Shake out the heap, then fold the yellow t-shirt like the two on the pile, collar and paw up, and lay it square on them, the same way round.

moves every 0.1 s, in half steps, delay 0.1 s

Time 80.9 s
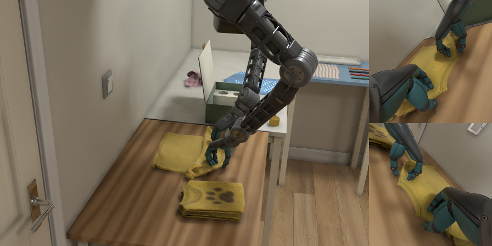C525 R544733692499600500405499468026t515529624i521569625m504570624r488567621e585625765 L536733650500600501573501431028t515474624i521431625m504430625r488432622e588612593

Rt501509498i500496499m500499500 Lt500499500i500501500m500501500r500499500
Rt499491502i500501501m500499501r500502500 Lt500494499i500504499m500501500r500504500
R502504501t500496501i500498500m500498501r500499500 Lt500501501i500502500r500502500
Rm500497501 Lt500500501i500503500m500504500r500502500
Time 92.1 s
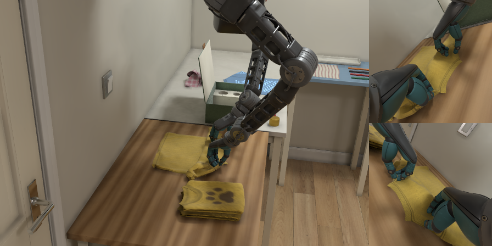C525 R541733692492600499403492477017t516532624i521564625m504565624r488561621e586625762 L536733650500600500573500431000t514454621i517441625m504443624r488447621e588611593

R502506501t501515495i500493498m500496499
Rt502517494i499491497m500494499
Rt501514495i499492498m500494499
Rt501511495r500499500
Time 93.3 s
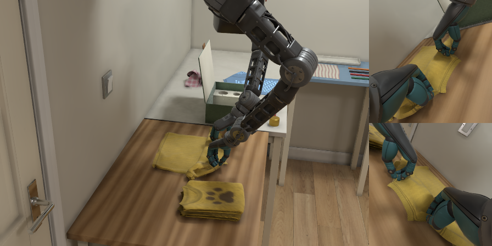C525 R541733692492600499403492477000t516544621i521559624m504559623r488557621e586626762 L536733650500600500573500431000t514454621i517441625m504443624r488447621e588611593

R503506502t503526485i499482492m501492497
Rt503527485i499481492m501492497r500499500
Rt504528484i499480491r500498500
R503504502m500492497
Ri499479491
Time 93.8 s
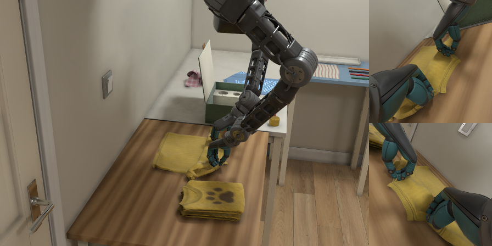C525 R541733692492600499403492477000t516545621i521559625m505557624r488556621e586625762 L536733650500600500573500431000t514454621i517441625m504443624r488447621e588611593

hold
R501506503
Rm501492497r500499500
Rt503528484
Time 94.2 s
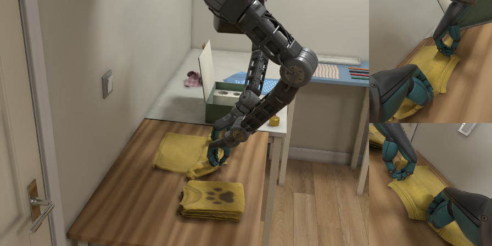C525 R541733692492600499403492477000t517545621i523558625m505556624r488554621e586625762 L536733650500600500573500431000t514454621i517441625m504443624r488447621e588611593

Ri497479491
Rm500492496
hold
Rr500499500
Rt503528484
R502504501
R503498504501494498500 L500492500498502499500
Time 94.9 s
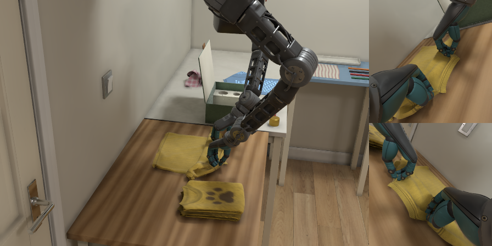C525 R541733692493600499403492477000t517546621i524557625m504556624r488553621e586625762 L536733650500600500573500431000t514454621i517441625m504443624r488447621e588611593

R503488504500490496500i495480491m500491496 L500482500497506498500
R503474506502484492500 L502472501496510495500
R505464503503478490500r500499500 L504464500494512494500
R510462503502478492500t503527484i493483492m501490496 L510462499494512494500
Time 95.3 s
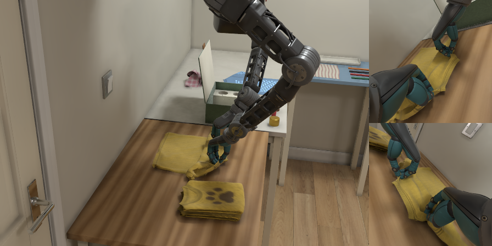C525 R542730693496600499405496469000t517548621i527554624m503556624r488553621e586624765 L536729650502600498569497428000t514454621i517441625m504443624r488447621e589610592

R514464499501484494500 L514464499496510495500
R525466496500492496500 L525468496
R536468493i498480490 L534470492
R545478493i499479490r500499500 L544478490
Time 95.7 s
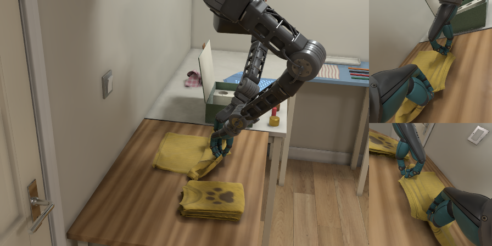C525 R546722692501600500408500460000t514549620i520556625m502557625r488552621e587620772 L540722649505600495565493424000t514454621i517441625m504443624r488447621e592605589

R546488491 L546488491
R544502490 L546502491e510480494
R547510489m502489495 L547512489e501490489
R544518490 L543518492e499498493
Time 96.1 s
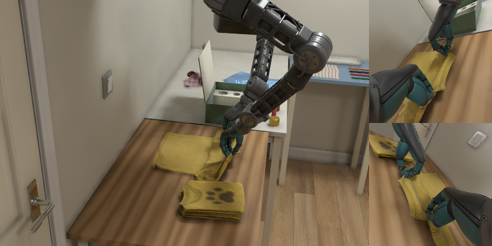C525 R556721690501600500408500460000t516549620i524556625m503556625r488551621e591617771 L551720647505600495565493424000t514454621i517441625m504443624r488447621e596598588

R537524491 L538522494e502502505
R528532495t504526484 L530532496e500510516
R523538495 L523538495
R518536496 L515538497
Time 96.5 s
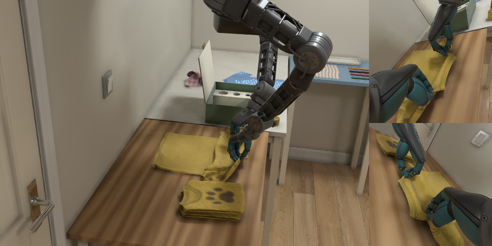C525 R563727689500600500408500460000t516549621i524555625m504556625r488551621e592619767 L557726646505600495565493424000t514454621i517441625m504443624r488447621e595599590

R511530497 L511530497
R505518498 L504518500
hold
hold
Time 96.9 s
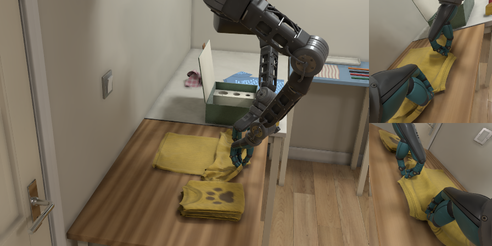C525 R564731688501600500408500460000t516549621i524555625m504556625r488551621e591621764 L559731646505600495565493424000t514454621i517441625m504443624r488447621e595602592

hold
R499500502
hold
R502496501 L502496497
R505492498 L505492496
R513488498 L510488494
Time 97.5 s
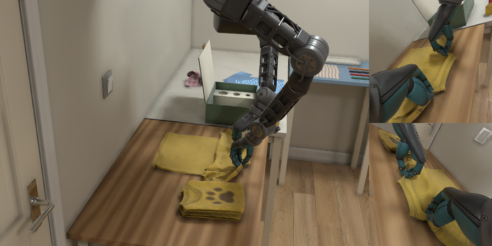C525 R564731689501600500408500460000t516549621i524555625m504556625r488551621e591621764 L559730645505600495565493424000t514454621i517441625m504443624r488447621e595602592

R515486497 L515486494
R517488498 L516488495
R515494497 L516496495499502502500
R515502497 L514504496
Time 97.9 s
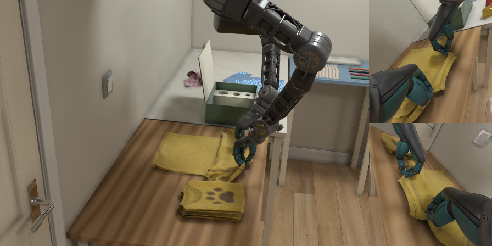C525 R568728688501600500408501460000t516549621i524555625m504556625r488551621e593619765 L562728644504600495565493424000t514454621i517441625m504443624r488447621e597598592

R515510497 L515512494498504499500
R514516496 L512516495498504499500
R508516498 L508516498500504500500
R504512500 L507512499500502500500
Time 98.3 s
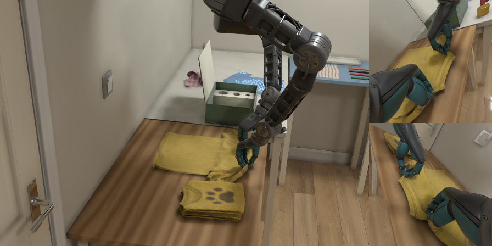C525 R570730687501600500408500460000t516549621i524555625m504556625r488551621e593620764 L564730643504600494563493423000t514454621i517441625m504443624r488447621e596599592

L503506499
hold
hold
hold
Rt504525485i496481491 Lt505474485r500499500
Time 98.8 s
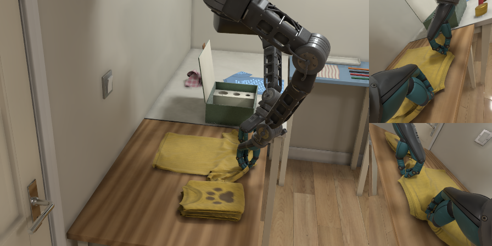C525 R571731687501600500408500460000t516549621i524555625m504556625r488551621e593621763 L565731643504600494562493422000t514454621i517441625m504443624r488447621e596600592

Rt502513493i496489495m500496497r499505501 Lt504485493i503516494m500503499r500495501
Rt500491501i498504499m500506499r499512501 Lt502507501i503502499m500494501r500488501
Rt501476504i501512500m501512500r500516500 Lt501520503i503491500m500488501r500490500
Rt501473504i500513500m501513500 Lt500523503i503489500m500488501r500488499
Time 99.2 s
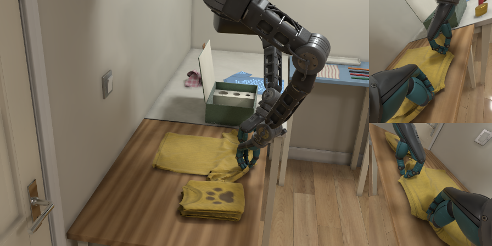C525 R571731687501600500408500460003t515542621i521560624m504561624r487561622e593621763 L565731643504600494562493422005t516460622i520441624m504438625r488438622e596600592

Rt500478503i500511501r500508500 Lt499519503i502488501
Rt500492501i500504501m500503501r500504500 Lt499507501i501495500m500497500r500495500
Rt500499500 Lt500501500i500499500
Rt500502500i500499500m500499500 Li500501500
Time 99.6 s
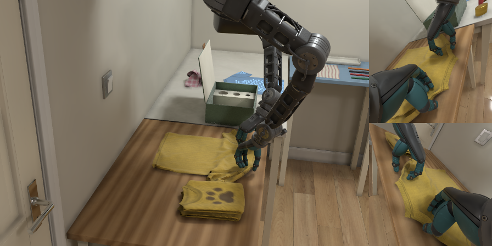C525 R571731688501600500408500460030t515524624i521570625m504569625r487570622e593621763 L565731643504600494562493422031t515476624i521430625m504430625r488430622e596600592

hold
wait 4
Le496502491
hold
hold
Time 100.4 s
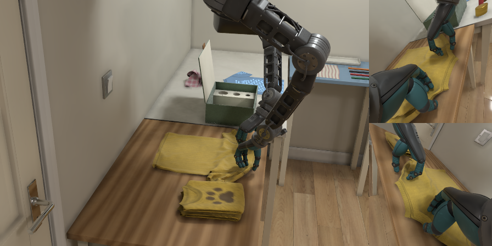C525 R571731687501600500408500460030t515524624i521569625m504569625r488570622e593621763 L565731643504600494562493422030t515476624i521431625m504430625r488430622e595601591

Le496502491
hold
hold
Le496502491
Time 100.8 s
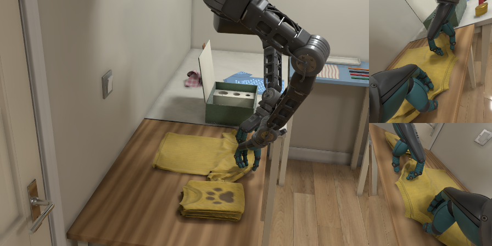C525 R570731687501600500408500460030t515524624i521569625m504569625r488570622e593621763 L565731643504600494562493422030t515476624i521431625m504430625r488430622e595601590

hold
Le492504489
hold
Le493504487
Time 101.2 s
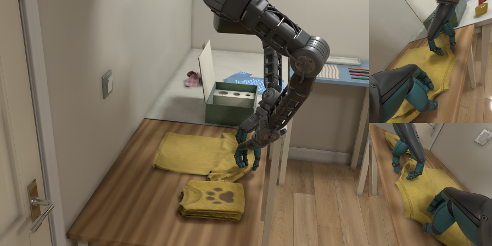C525 R571731688501600500408500460030t515524624i521569625m504569625r488570622e593621763 L565731643504600494562493422030t515476624i521431625m504430625r488430622e593601588

hold
Le491506483
hold
Le486508481
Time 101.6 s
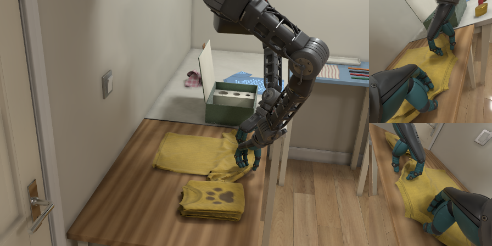C525 R571731687501600500408500460030t515524624i521569625m504569625r488570622e593621763 L565731643504600494562493422030t515476624i521431625m504430625r488430622e592602585

Le482510474
Le476512469
Le473516467
L502500501e465518460
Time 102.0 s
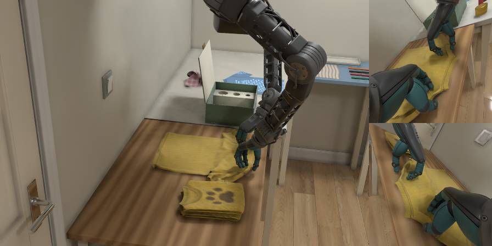C525 R571731687501600500408500460030t515524624i521569625m504569625r488570622e593621763 L565731643504600494562493422030t515476624i521431625m504430625r488430622e588605580

Le455524457
Le447526455
Le442528456
Le437530461
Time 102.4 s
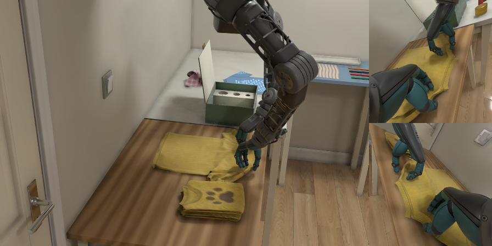C525 R571731687501600500408500460030t515524624i521569625m504569625r488570622e593621763 L565731643504600494562493422030t515476624i521431625m504430625r488430622e581608573

Le434530466
R500488500500498500500 L501488498500502500500e450516470
R500468500500496500500 L504470497e477494471
R504446500500494500500 L505448498501506498500
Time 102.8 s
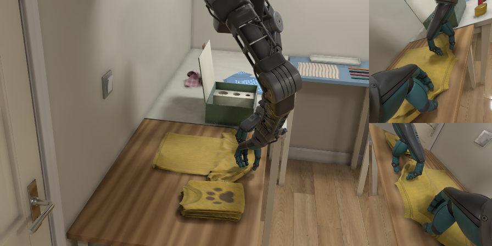C525 R570729687501600500409500459030t515524624i521569625m504569625r488570622e594619764 L565729643504600494562493422030t515476624i521431625m504430625r488430622e568613565

R505436503502490501500 L504436500501508498500
R501440507501484503500 L489436503502512501500
R495452513501478503500 L476444510503518502500
R491464520500476500500 L455452519503522502500
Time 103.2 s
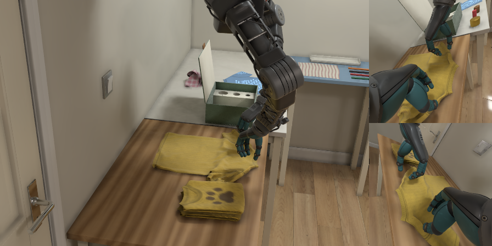C525 R571717689500600500414500449030t515524624i521569625m504569625r488570622e595614772 L563716644503600495555494417030t515476624i521431625m504430625r488430622e566607557

R488470525500474500500 L435458526503522502500
R483474531500474500500 L421462532504522500500
R481478538500474500500 L411464537504522500500
R481482538500476500500 L403470542503522502500
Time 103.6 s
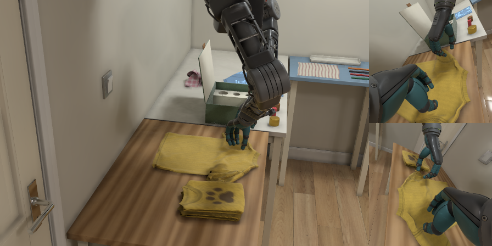C525 R569712693500600500423500436030t515524624i521569625m504569625r488570622e592610780 L551709649502600497543496410030t515476624i521431625m504430625r488430622e558608553

R483484539499474502500 L401476546503522502500
R485488535500476500500 L407482544504520500500
R485494531500478500500 L419488540504520500500e393530512
R487496523500480500500 L434492537504518500500e378524517
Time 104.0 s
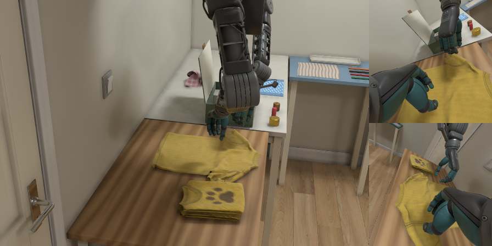C525 R565709701500600501435500424030t515524624i521569625m504569625r488570622e586605790 L532704658500600499530499404030t515476624i521431625m504430625r488430622e539615553

R491498516500484500500 L450496529502514501500e367516522
R493500512500488500500 L463498525500510500500e363506529
R495502509500492500500 L470500520501508498500e361498537
R495500509500492500500 L469502519501508498500e359488548
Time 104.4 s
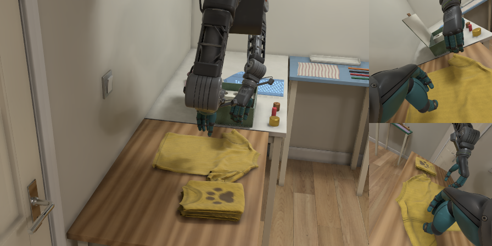C525 R563708704499600500444500417030t515524624i521569625m504569625r488570622e581603794 L522703665500600500520500402030t515476624i521431625m504430625r488430622e507619559

R495500509500492500500 L468502521500508500500e355480564
R495500509498490499500 L468500525500510500500e352468585
R495500509498490499500 L467502527500510500500e355456600
R494500510500490500500 L463502525498510499500e367446612
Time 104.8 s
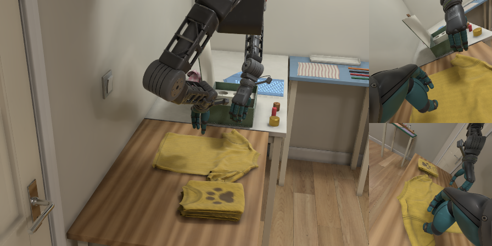C525 R562708706500600500448500414030t515524624i521569625m504569625r488570622e579603796 L516703669500600501514501401030t515476624i521431625m504430625r488430622e485616570

R494500510500488500500 L458502534498512499500e370430643
R494500515500484500500 L449504547498516499500e382412672
R490500517500482500500 L438506557500518500500e412412666
R490500517500482500500 L437508564500520500500e451432626
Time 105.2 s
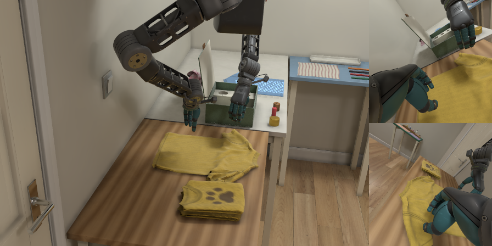C525 R561708709499600500458500409030t515524624i521569625m504569625r488570622e574602799 L505704679500600501503501400030t515476624i521431625m504430625r488430622e456598605

R493500512500480500500 L443508567501520498500e477454590
R492500514500480500500 L443508574503520499500e490466579
R490502513500480500500 L445510579500518500500e496474578
R493502512500480500500 L448514581500518500500e505482578
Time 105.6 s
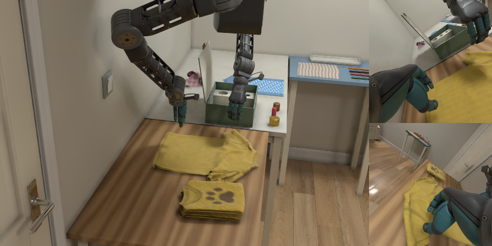C525 R559708712499600500471500404030t515524624i521569625m504569625r488570622e567601802 L494706693500600502490502401030t515476624i521431625m504430625r488430622e453590623

R495500509500482500500 L456514572498516499500
R496498507501488498500 L465510556499514502500
R498500503501492498500 L481508535499508502500
L493504517
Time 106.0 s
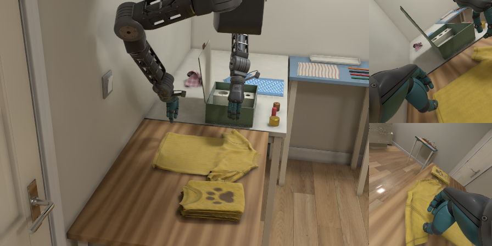C525 R558708713500600501480500402030t515524624i521569625m504569625r488570622e562601803 L486708705500600501480500402030t515476624i521431625m504430625r488430622e455588634

R500500500
hold
hold
L500500500502502497500
L500500500507502492500
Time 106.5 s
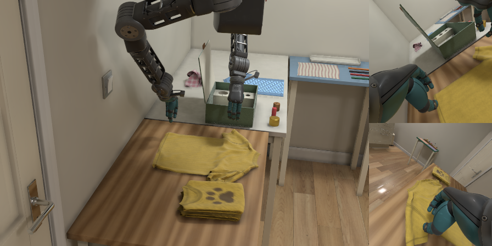C525 R558708713500600501480501402030t515524624i521569625m504569625r488570622e561601803 L486709705500600500480500402030t515476624i521431625m504430625r488430622e455589634

L498502499512502486500
L500504500514502483500
L498506499517502482500
L499504502517502482500
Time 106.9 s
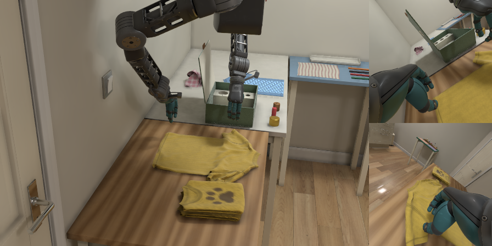C525 R558708713500600501480500402030t515524624i521569625m504569625r488570622e561601803 L487709706510599508479510403030t515476624i521431625m504430625r488430622e457599620

L498506499517502482500e547578416
L497506501517502482500
L496508495515502481500
L497506498517502482500
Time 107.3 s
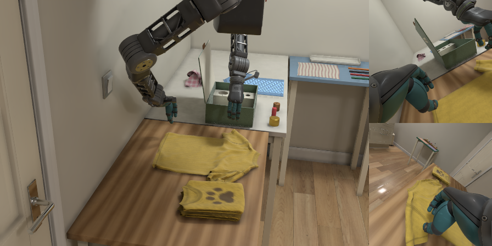C525 R558708713500600501480500402030t515524624i521569625m504569625r488570622e561601803 L487710706522596519479524405030t515476624i521431625m504430625r488430622e467614606

L497504501515502485500
L500504500510500490500
L497502501506500494500
hold
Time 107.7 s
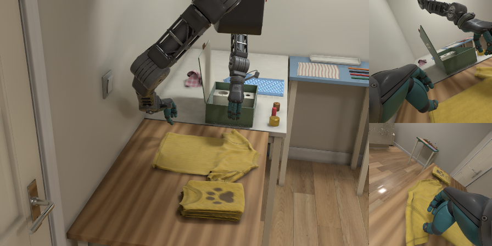C525 R558708713500600501480501402030t515524624i521569625m504569625r488570622e561601803 L487711706531591527481534408030t515476624i521431625m504430625r488430622e474620603

hold
hold
hold
L502498501e509506496
Le522516489
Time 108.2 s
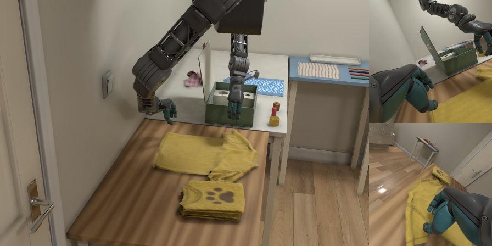C525 R558708713500600501480501402030t515524624i521569625m504569625r488570622e561601803 L486711706532591527481534408030t515476624i521431625m504430625r488430622e474621603

Le533524486
Le537528486
Le543528489
L499500502e545530493
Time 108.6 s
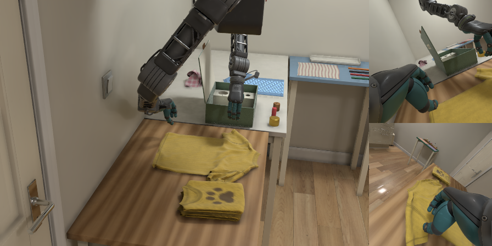C525 R558708713500600501480501402030t515524624i521569625m504569625r488570622e561601803 L486711706532591527481534408030t515476624i521431625m504430625r488430622e482626600

Le549530495
Le549530498
Le552528501
Le554526505
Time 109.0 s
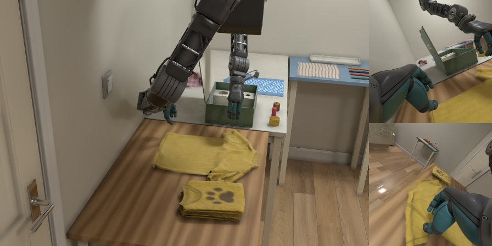C525 R558708713500600501480501402030t515524624i521569625m504569625r488570622e561601803 L486711706532591527481534408030t515476624i521431625m504430625r488430622e489631599

Le559526510
L500500500e555524512
Le536516509
hold
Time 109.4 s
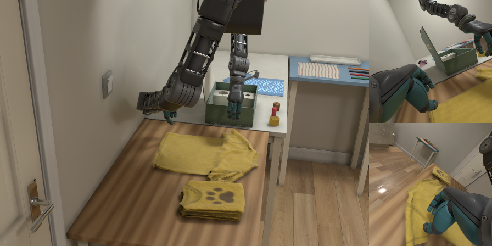C525 R558708713500600501480501402030t515524624i521569625m504569625r488570622e561601803 L487711706532591527481534408030t515476624i521431625m504430625r488430622e500636601

hold
hold
hold
R499510502497500501500 L500510504495500504500
R498524503 L501520510490498510500
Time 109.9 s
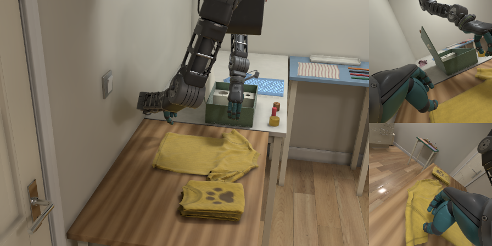C525 R558708713500600500480500402030t515524624i521569625m504569625r488570622e562601803 L486711706532591527481534408030t515476624i521431625m504430625r488430622e502637602

R498538508497500501500 L503532520484498516500t500496500i500502500m500501500
R495548509496500500500 L504540523479498521500t500501500i500499500m500499500
R494554510 L503546524477498524500t500495500i500502500m500501500
R494554510496502500500 L504546525477496524500t500501500i499500500
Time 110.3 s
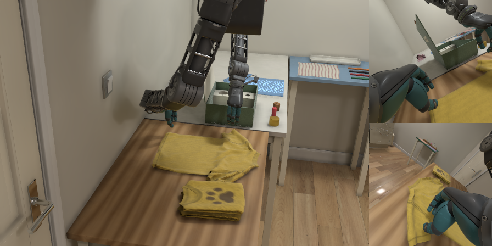C525 R557717715500600498481498402030t515524624i521569625m504569625r488570622e563605800 L486718709521597516479520404029t515475624i521431625m504430625r488430622e500637607

R495554509 L504548525477496524500
R497552510497500501500 L504546525477498524500t500501500r500501500
R493544508497500501500 L502538522481498522500t500501500
R498532508497500501500 L501526514487498516500i501500500
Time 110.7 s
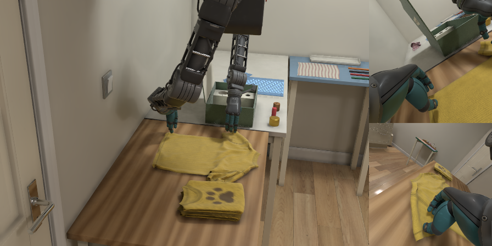C525 R556727717499600495480495402030t515524624i521569625m504569625r488570622e567610795 L487728714504600500479501402028t515475624i520432625m504431625r488431622e501637617

R500518504 L501514507493498508500
hold
hold
L500500500
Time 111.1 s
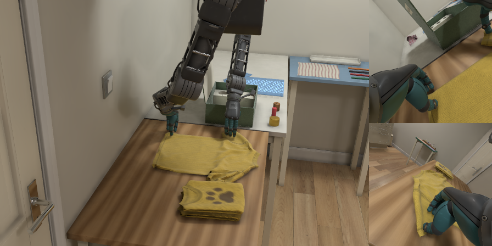C525 R556731718499600494480494402030t515524624i521569625m504569625r488570622e569611794 L486730715499600496481496402028t515475624i521432625m504431625r488431622e502637619

hold
R500502500 L500502500
R500506500 L500506500
R500510500 L501512498
R500512500 L501514498
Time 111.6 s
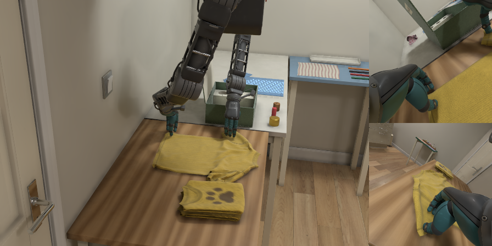C525 R556731717499600494480494402030t515524624i521569625m504569625r488570622e569612793 L486731715499600496480496402028t515475624i521432625m504431625r488431622e502637620

R500514500 L501512498
R500500500 L500498500
R498498499
Lt500499500
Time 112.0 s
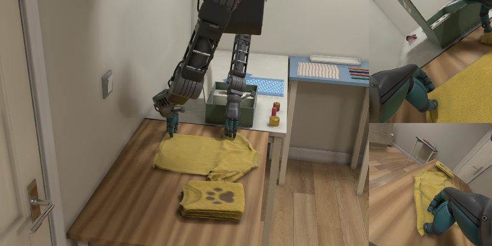C525 R556732718499600495480495402029t515525624i521569625m504569625r488570622e569612793 L487732715499600496480496402029t515475624i521432625m504431625r488431622e502637620

hold
hold
hold
Rt500501500i500499500r500495500 Lr500505500
R499502497t501509498i500495499m500498499 L500502500t500493499i499503500m500502500
